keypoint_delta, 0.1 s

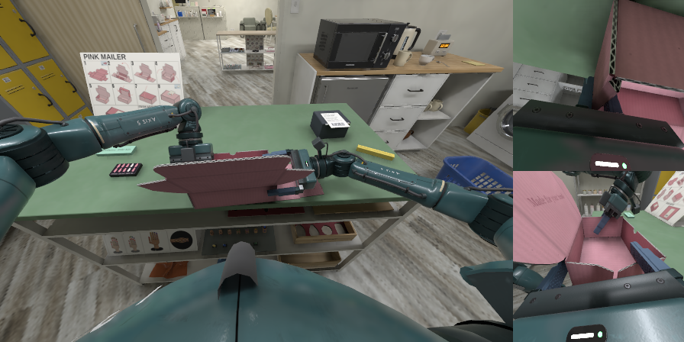R 36 358 342, -99 13 -7, -9 -21 97, 110. L -175 389 322, 7 82 -57, 99 -1 11, 18. Base. Head -4 45. Camera 1286, 0 71 70, 100 0 0

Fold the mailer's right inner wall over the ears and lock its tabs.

R501501500 L500511501493500498502500499 B500500500
